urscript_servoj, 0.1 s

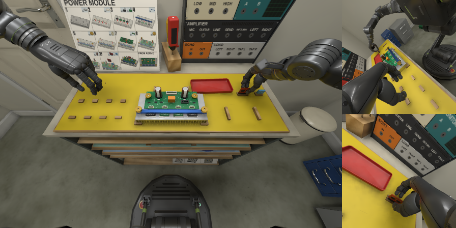R joints 133 69 -120 112 71 -58 50, 540 -331 52, 0 0 -100, 100 -2 0, 20, tips 15 30 125, 24 64 125, 6 65 125, -10 41 66, -21 39 60. L joints 124 65 -96 97 135 -87 -64, 444 267 146, 0 0 -100, 17 98 0, 34, tips 15 -22 124, 24 -71 125, 7 -71 125, -10 -40 66, -21 -39 60. Torso joints 150. Base. Head 0 45. Camera 179 0 411, 54 0 -84, 0 -100 0
servoj([2.3154, 1.2086, -2.0993, 1.9633, 1.2428, -1.0144, 0.8754]) # right
rq_move(203) # right
set_thumb([0.015, 0.030, 0.125]) # right
set_index([0.024, 0.064, 0.125]) # right
set_middle([0.006, 0.065, 0.125]) # right
set_ring([-0.010, 0.041, 0.066]) # right
set_little([-0.021, 0.039, 0.060]) # right
servoj([2.1722, 1.1331, -1.6799, 1.6961, 2.3540, -1.5133, -1.1226]) # left
rq_move(164) # left
set_thumb([0.015, -0.022, 0.124]) # left
set_index([0.024, -0.071, 0.125]) # left
set_middle([0.007, -0.071, 0.125]) # left
set_ring([-0.010, -0.040, 0.066]) # left
set_little([-0.021, -0.039, 0.060]) # left
set_torso([0.150])
set_base([0.000, 0.000, 0.0000])
set_head([0.0002, 0.7854])

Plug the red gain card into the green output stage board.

rq_move(221) # right
set_thumb([0.015, 0.036, 0.125]) # right
set_index([0.024, 0.059, 0.125]) # right
set_middle([0.006, 0.060, 0.125]) # right
rq_move(163) # left
set_index([0.024, -0.072, 0.125]) # left
set_middle([0.007, -0.072, 0.125]) # left
set_little([-0.022, -0.039, 0.060]) # left
set_base([0.000, 0.000, -0.0002])
